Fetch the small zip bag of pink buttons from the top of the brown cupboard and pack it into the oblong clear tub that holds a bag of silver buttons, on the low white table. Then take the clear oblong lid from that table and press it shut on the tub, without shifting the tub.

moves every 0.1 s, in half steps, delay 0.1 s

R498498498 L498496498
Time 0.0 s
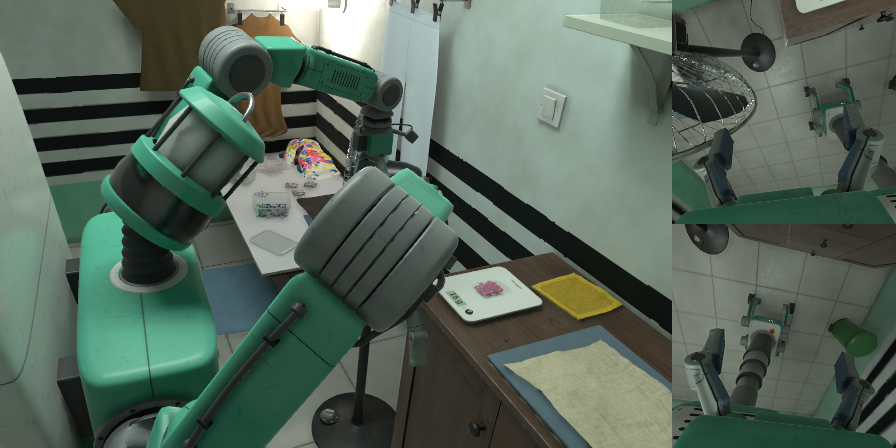C529 R530645420500600500534500406116e508558343 L527637538500600500534500406116e459560491

B505499496
B517497484
B533494470
B545491459
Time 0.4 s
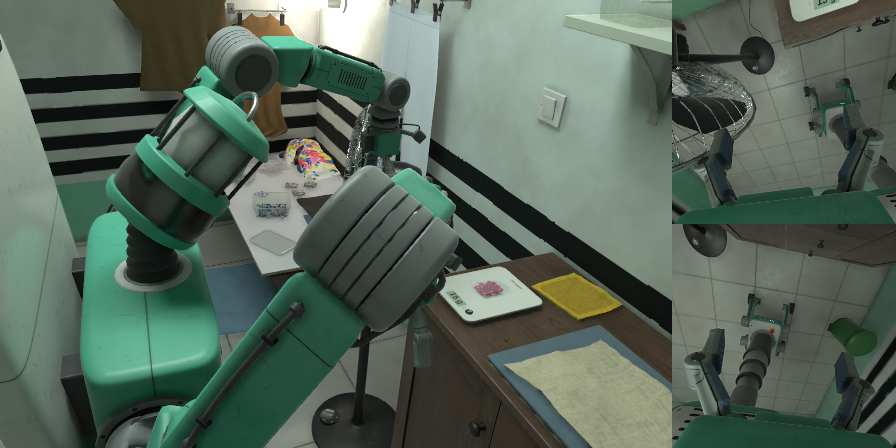C529 R536644417501600500529499404116e512558341 L539636535501600499530499404116e470560491

B552489453
L502496492 B551489454
B544491460
B530494471
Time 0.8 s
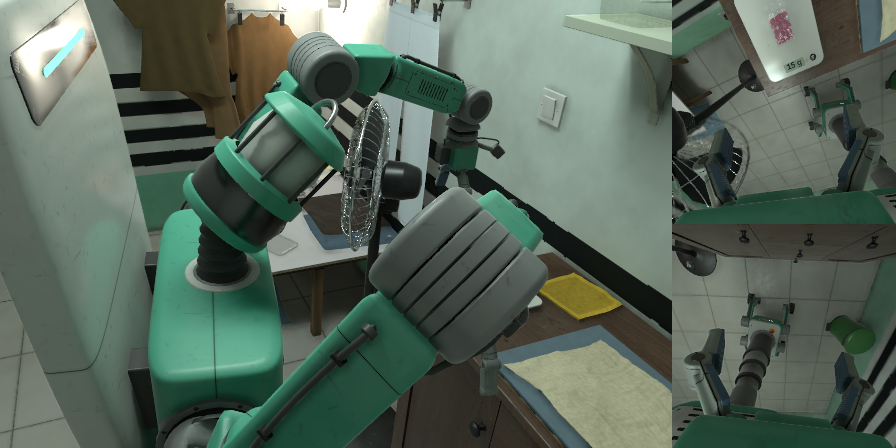C529 R560645404499600500517500401116e525558333 L578637521499600500517500401116e502560487

B514498486
hold
hold
hold
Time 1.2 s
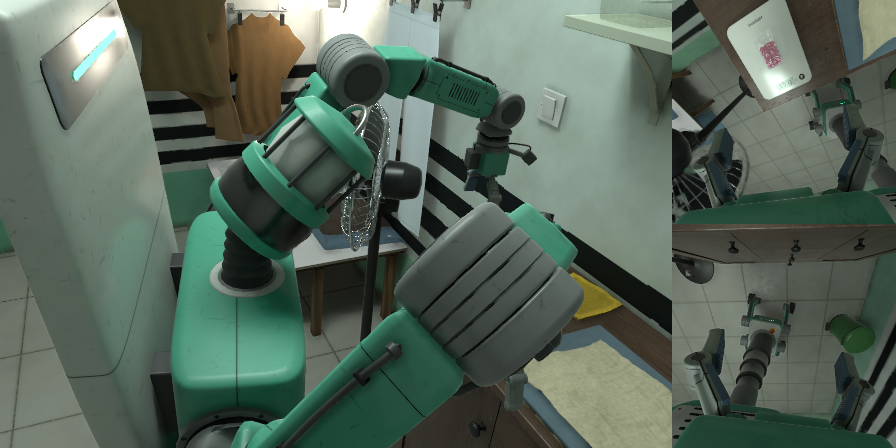C529 R562645402500600500514500401116e526558332 L583636518500600500514500401116e507559486

hold
hold
hold
hold
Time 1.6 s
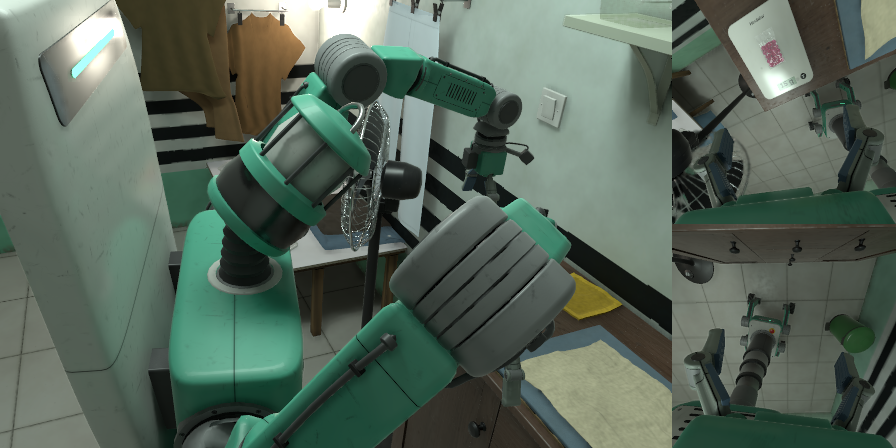C529 R563645402500600500514500401116e526558332 L584637519500600500514500401116e508560487

hold
hold
L502506498500498500500
L506518501500496500500
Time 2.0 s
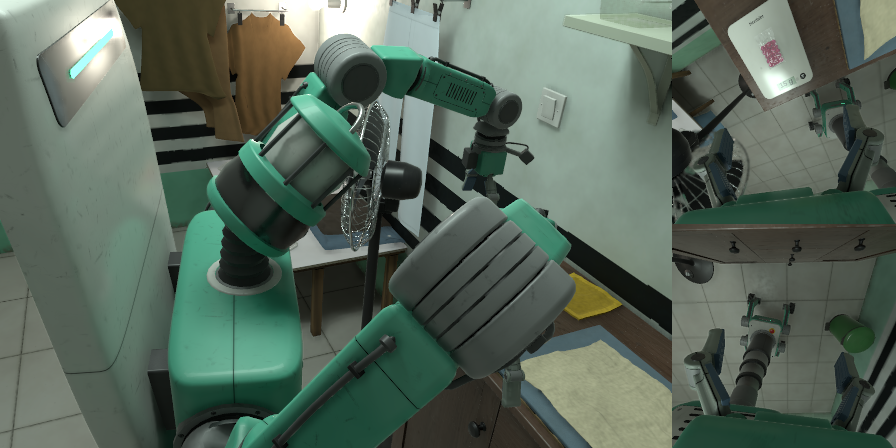C529 R563645402500600500514500401116e526558332 L584637519500600500515500401116e508560487

L514538503500494500500
L521556507500490500500
L529576508500486500500
L533586509500484498500
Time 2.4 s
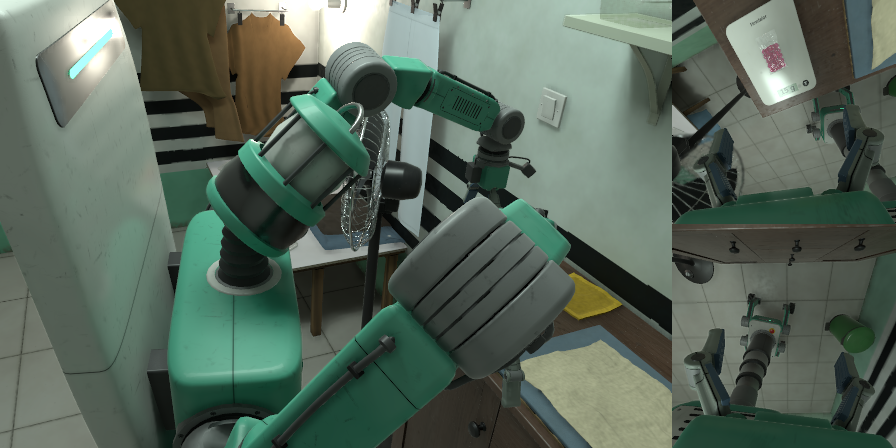C529 R563645402500600500514500401116e526558332 L588649521499600499522500402116e515565488

L535592510500484498500
L533590509502484498500
L529580508500486498500
L525566506500488498500
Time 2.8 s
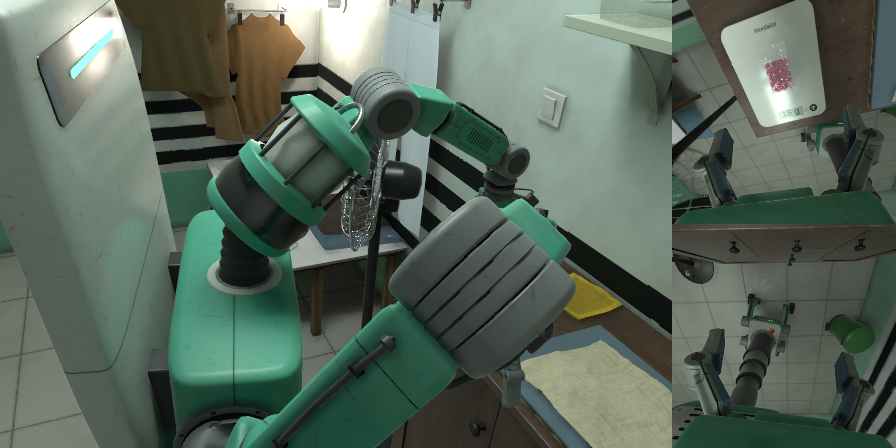C529 R563645402500600500514500401116e526558332 L596669523499600500533500406116e526576491

L517544506500492498500
L508524502500494498500
L502508498
L498500498
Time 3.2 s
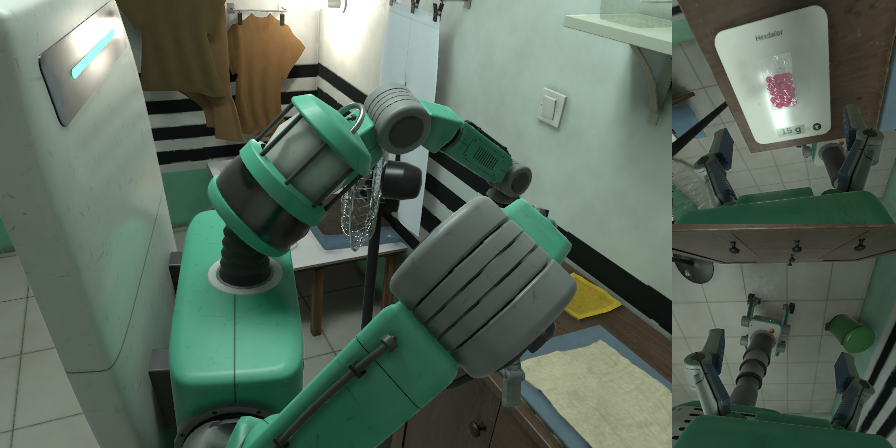C529 R563645402500600500514500401116e526558332 L599677524500600500538500407116e530581492

hold
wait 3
L497492495
hold
hold
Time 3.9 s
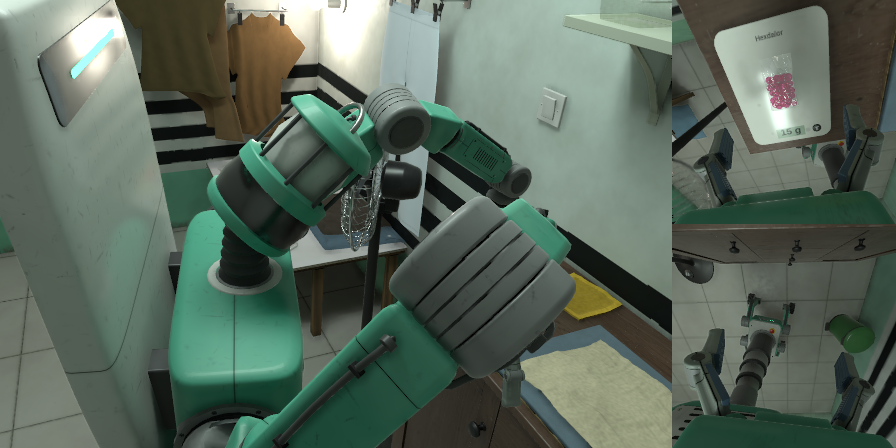C529 R563645402500600500514500401116e526558332 L599676524500600500537500407116e530581492

L497496497
hold
L498496498500500500471
L500500498
L502510500
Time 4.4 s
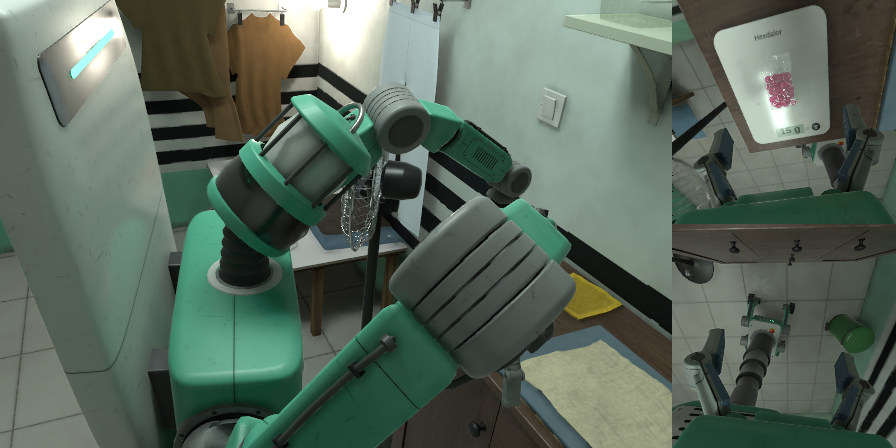C529 R563645402500600500514500401116e526558332 L599676524500600500537500407116e530581492

L506526501
L509542504502502500500
L511550505
L509548504
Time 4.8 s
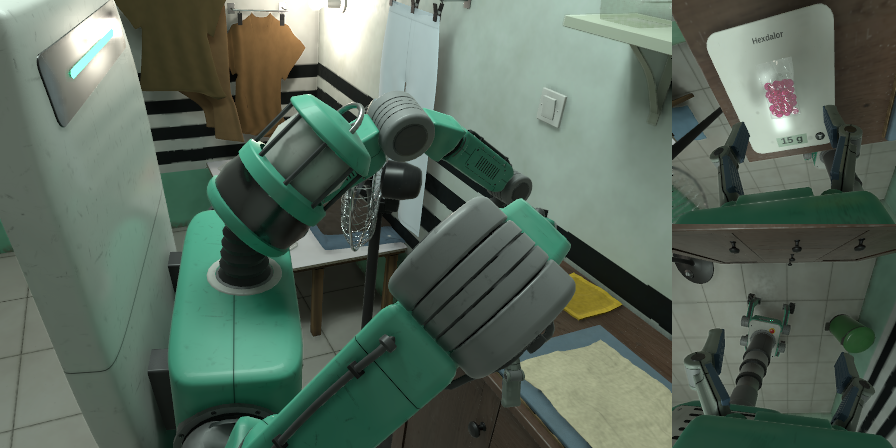C529 R563645402500600500514500401116e526558332 L601685525500600500537500407087e534587494

L506542501
L502538500
L500530500
L498522500
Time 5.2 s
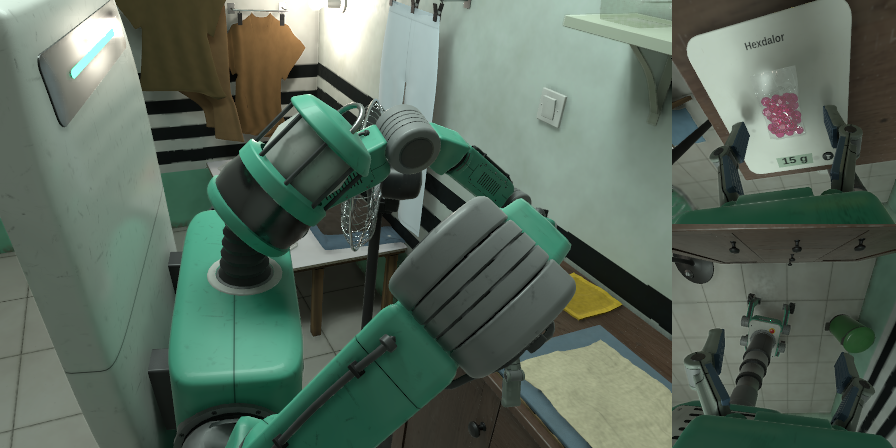C529 R563645402500600500514500401116e526558332 L602694525500600500537500407087e537593495

L498512498
L497504497
hold
hold
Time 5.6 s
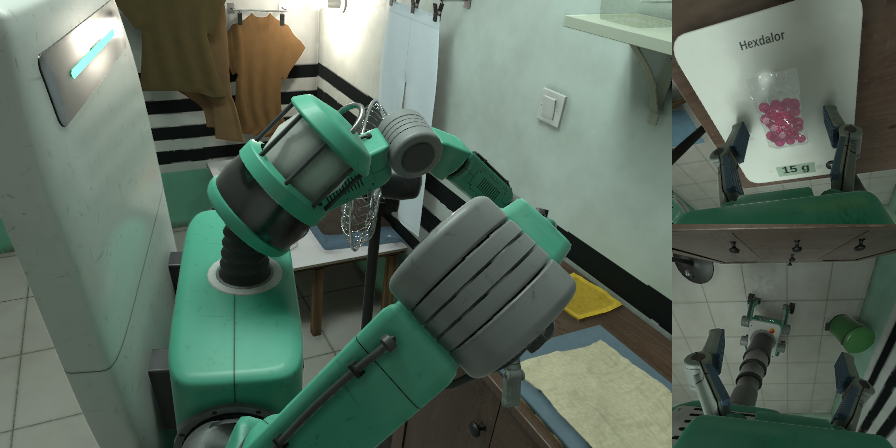C529 R563645402500600500514500401116e526558332 L602696525500600500537500407087e537594495

L498494498500500500460
L498496498500500500460
L498496498500500500460
L498496498500500500460
L498496500500500500473
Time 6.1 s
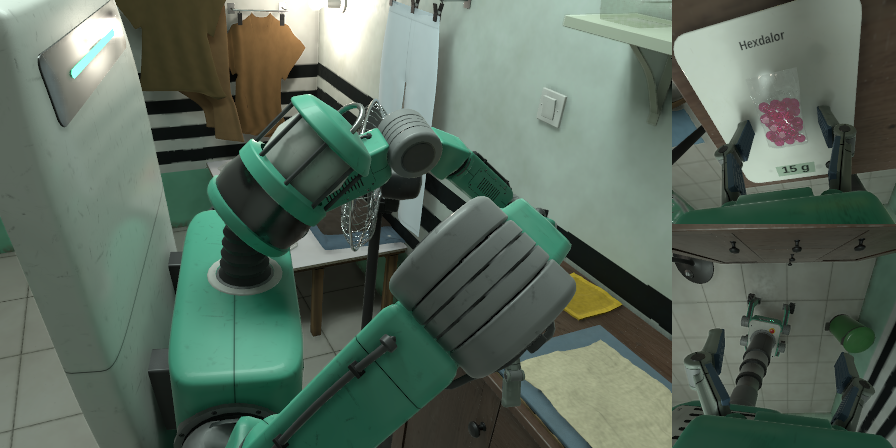C529 R563645402500600500514500401116e526558332 L602696525500600500537500407052e537594495

hold
hold
hold
hold
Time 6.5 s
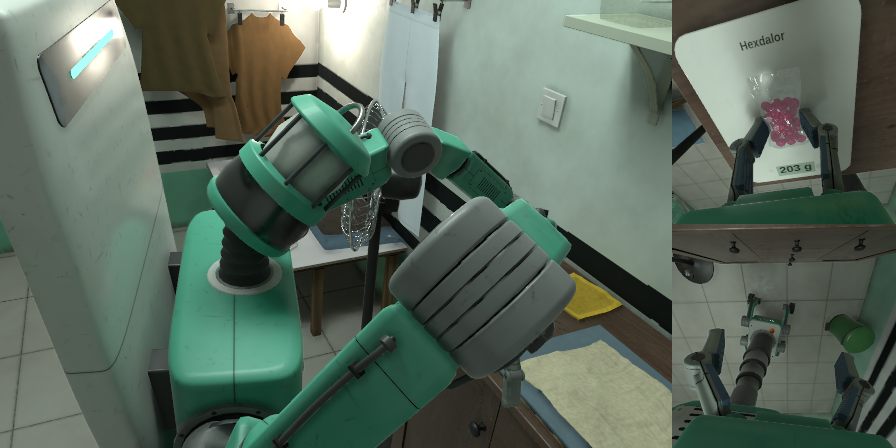C529 R563645402500600500514500401116e526558332 L602696525500600500537500407038e537594496

L497490497
L497480497
L495458497
L487436495e485470484
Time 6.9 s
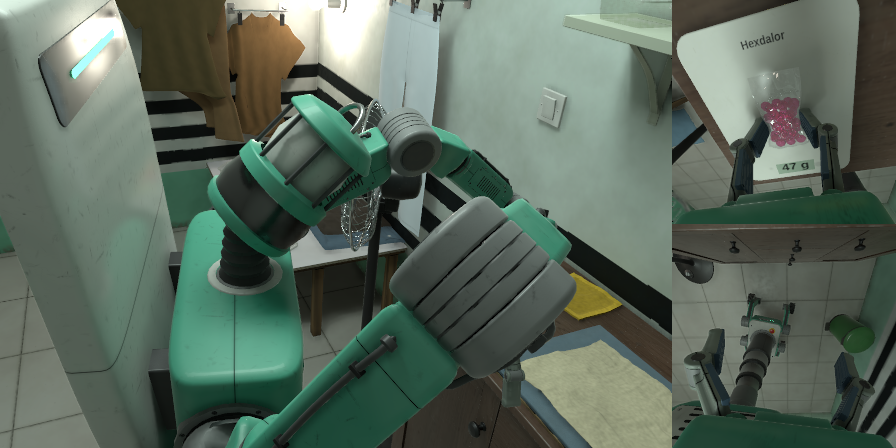C529 R563645402500600500514500401116e526558332 L602694525500600500537500407038e536591495

L464430488
L431442477
L408460470
L399476467
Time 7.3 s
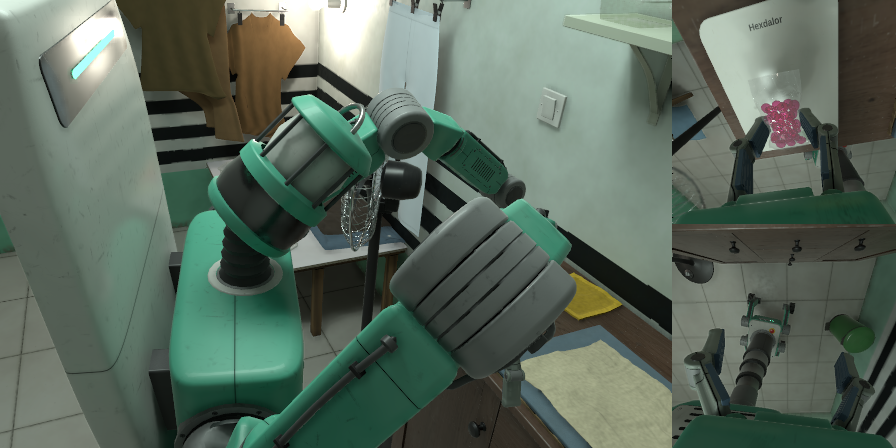C529 R563645402500600500514500401116e526558332 L592681522500600500537500407038e526577490

L397484467
L397486467
L403486468
L414488473
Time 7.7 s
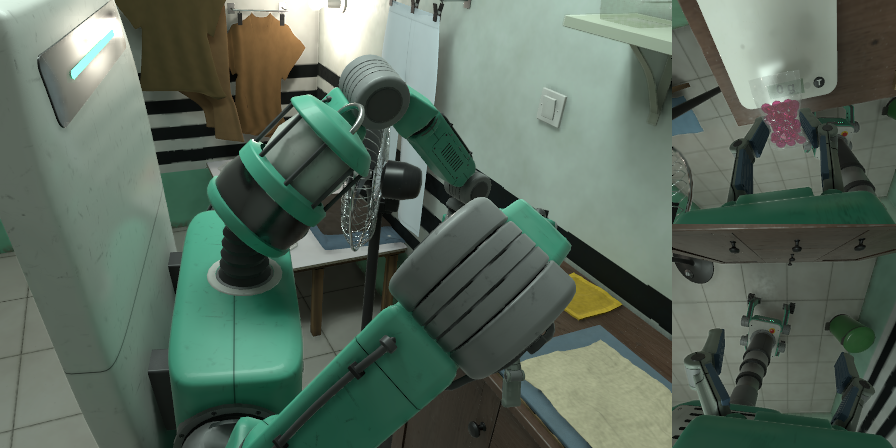C529 R563645402500600500514500401116e526559332 L570678515500600500537500407038e514564485

L435490479
L456492484
L477494491
L491496496
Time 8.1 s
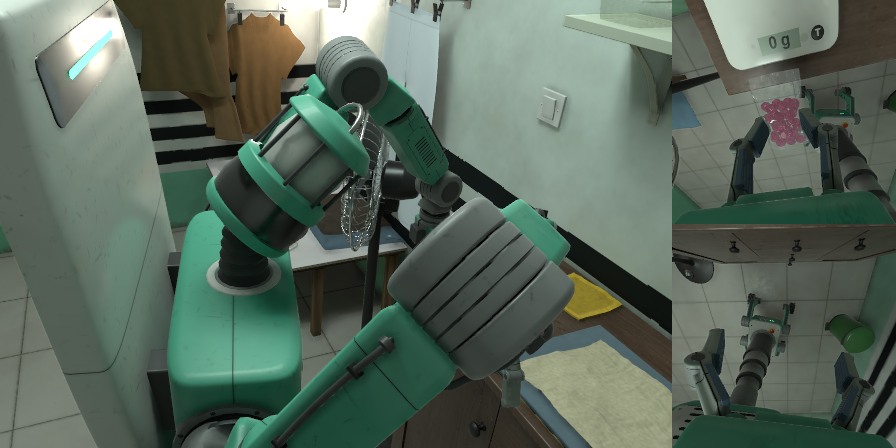C529 R563645402500600500514500401116e526559332 L558677511500600500537500407038e507559483

hold
hold
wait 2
L500498500
hold
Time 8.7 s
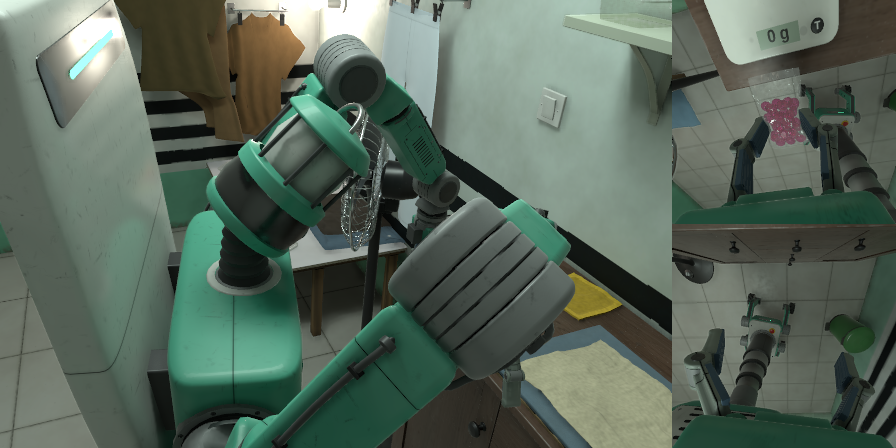C529 R563645402500600500514500401116e526559332 L558677511500600500537500407038e507559483

hold
hold
hold
B496501497
B489504493
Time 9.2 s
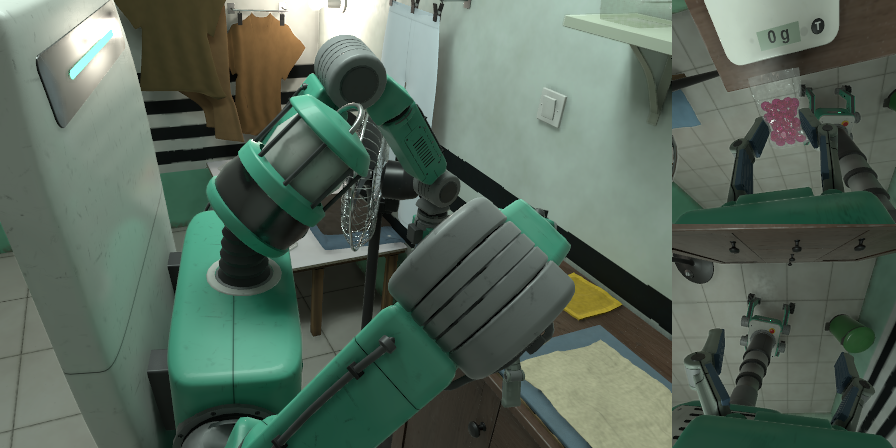C529 R563645402500600500514500401116e526559332 L558677512500600500536500407038e507560483

B480507489
B473509484
B466511479
B460514476
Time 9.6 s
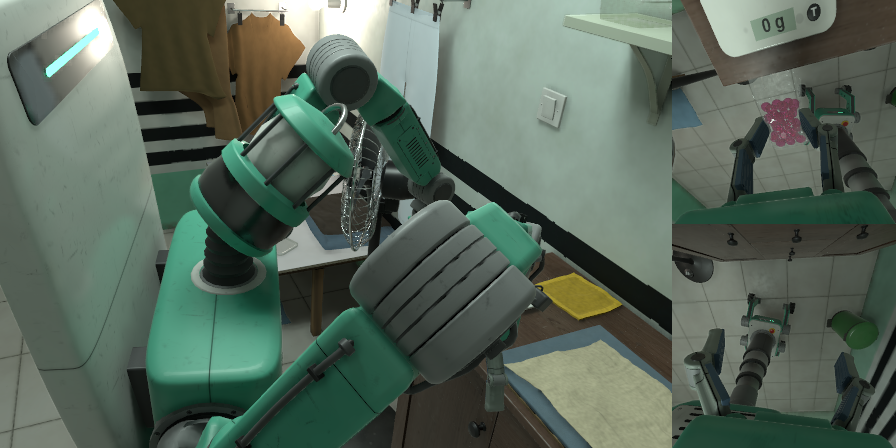C529 R553645400500600500510500401116e511558331 L552677509500600500533500406038e499559483

B454516472
B449518469
B444520466
B440522463
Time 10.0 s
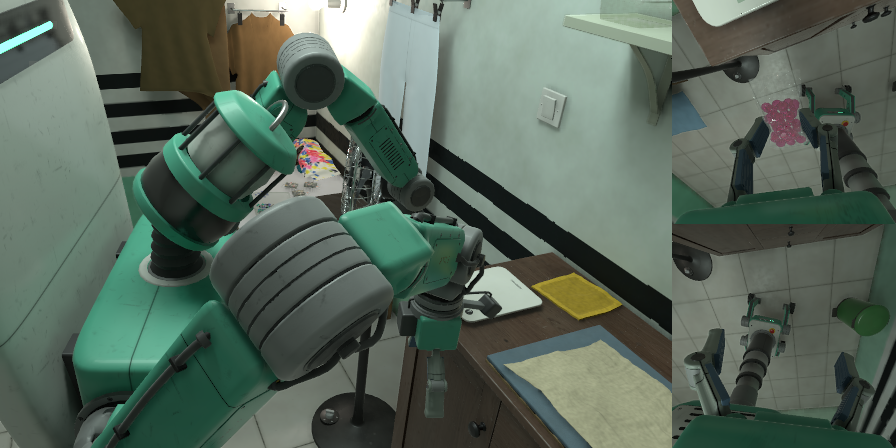C529 R531645396500600500502500400116e481558332 L540677505500600500525501403038e484560485

B436523461
B434524460
B433525459
B433525458
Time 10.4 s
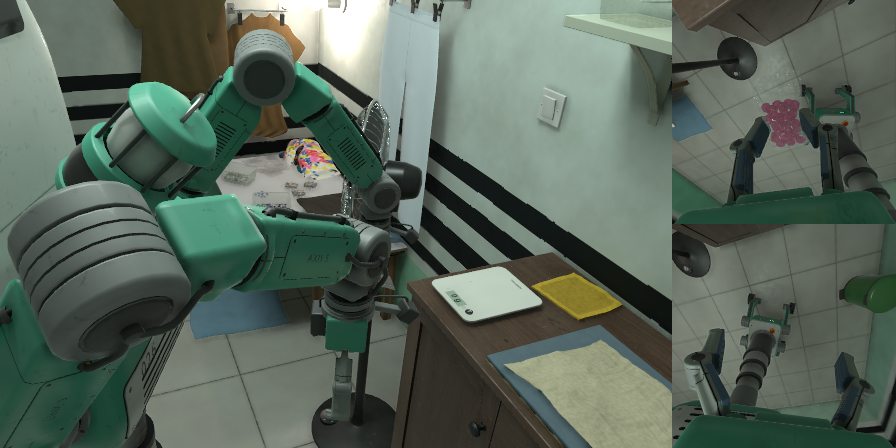C529 R500645395500600500490500401116e443559337 L522677502500600501513501401038e464560488

B432525458
B433524459
B435524460
B438523462
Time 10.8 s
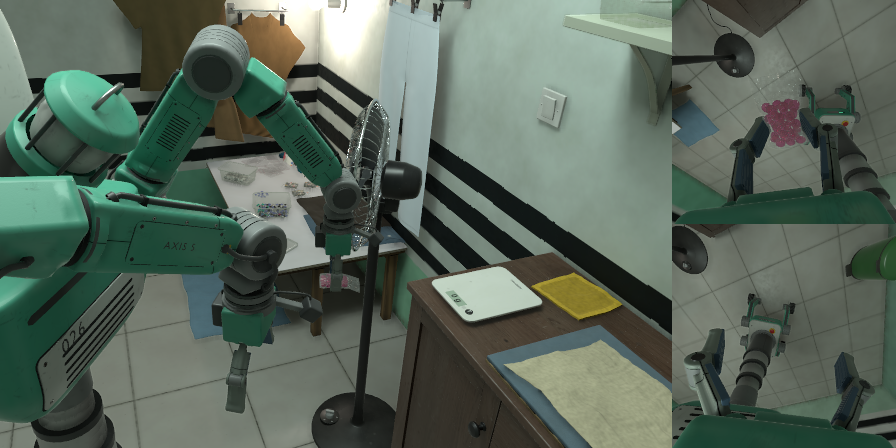C529 R469645398500600500478500403116e405559347 L503677502500600500501500400038e444560495

B441521464
B445519467
B450518470
B456516473
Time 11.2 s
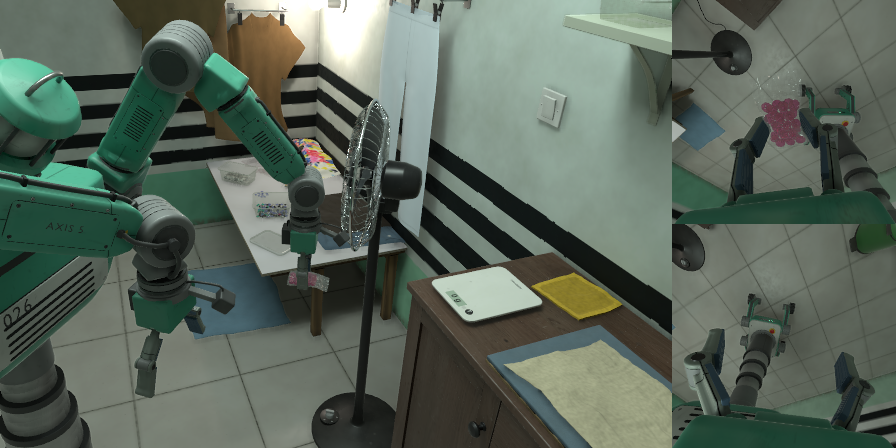C529 R442645403500600500468500405116e375559359 L487677503500600500490500400038e428560502

B462513476
B469511480
B476508485
B483506490
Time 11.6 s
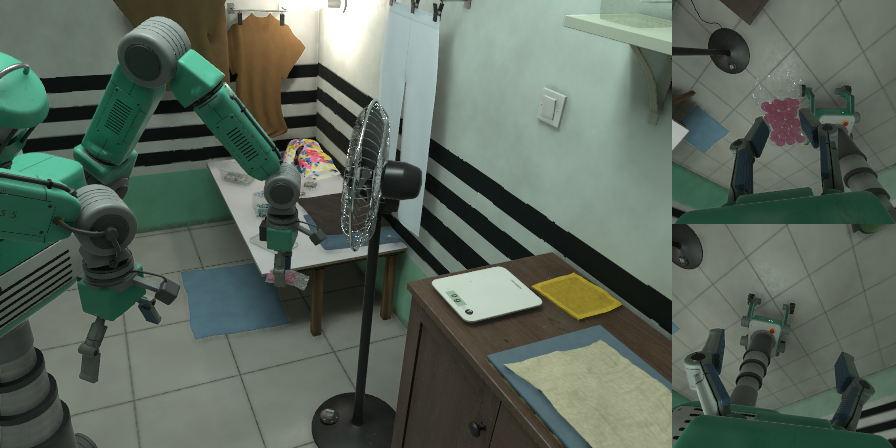C529 R426645408500600500461500408116e357559367 L478677505500600500484500401038e420560506

B490503495
hold
B498503500
B495507500
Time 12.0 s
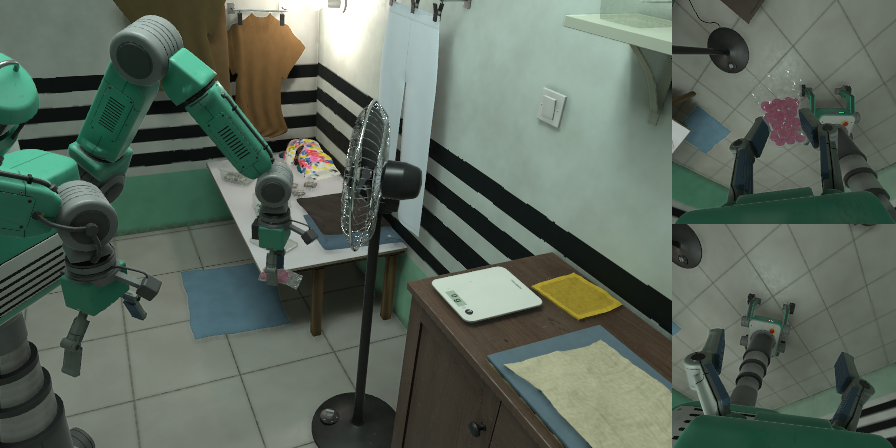C529 R422645410500600500460500408116e354559369 L475677505500600500482500402038e418560508

B491511500
B488514500
B485518500
B482522500
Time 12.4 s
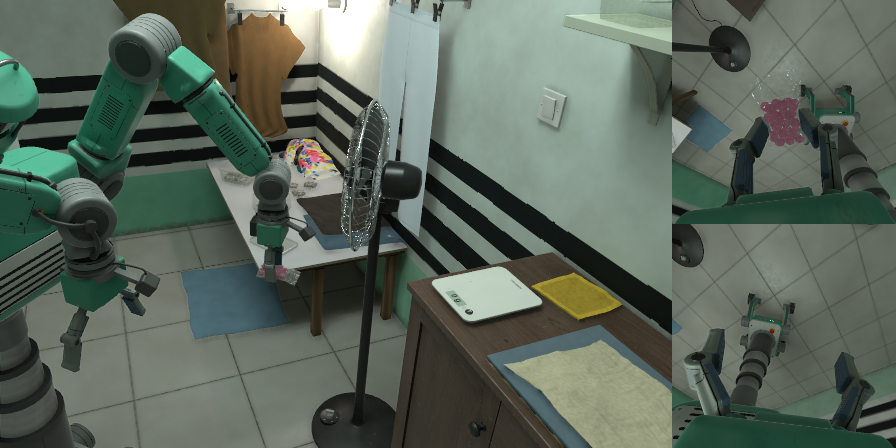C529 R420645415500600500460500408116e352558376 L473677511500600501482501402038e416560515

B479526500
B476529500
B473531500
B471534500
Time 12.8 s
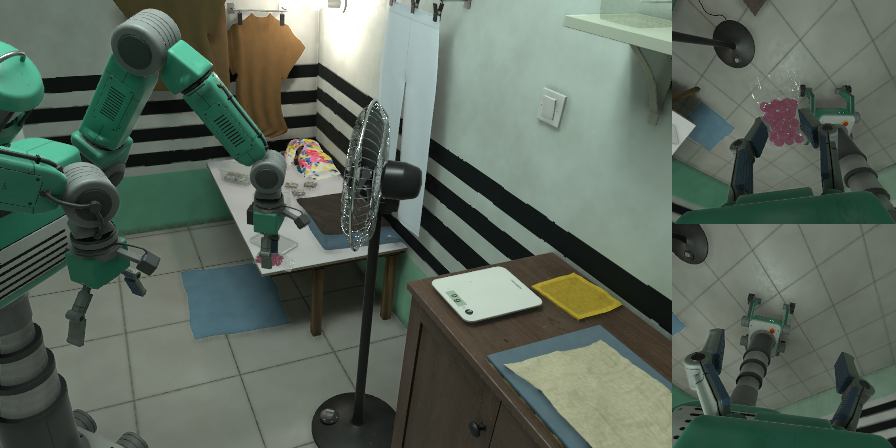C529 R416645429500600500460500408116e348559392 L470677525500600500482500402038e412560531

B469538499
B466541499
B464544500
B462546500
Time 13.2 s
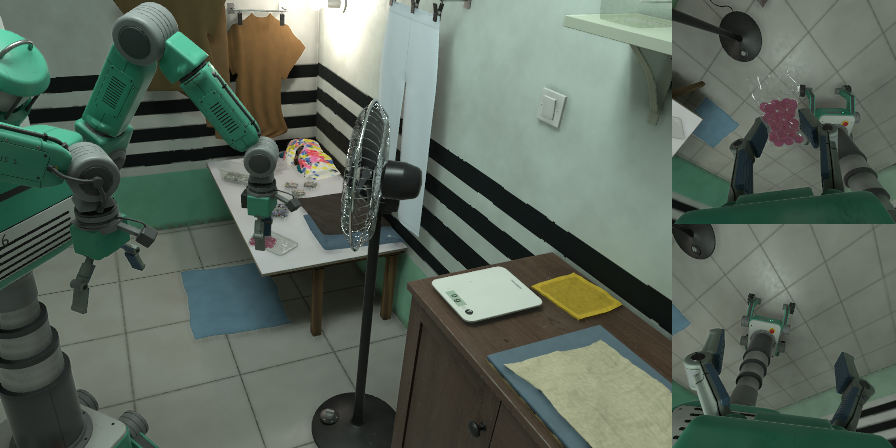C529 R410645450500600500460500408116e341559413 L463677545500600501482501402038e405560552

B460548500
B458550500
B457552500
B455554500
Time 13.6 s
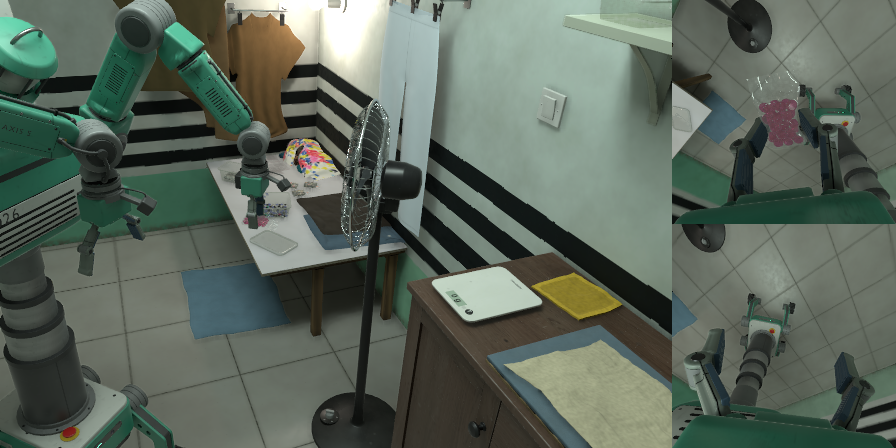C529 R402645476500600500460500408116e334559440 L456677572500600500482500402038e398560578

B454555500
B453556500
B453557500
B452558500
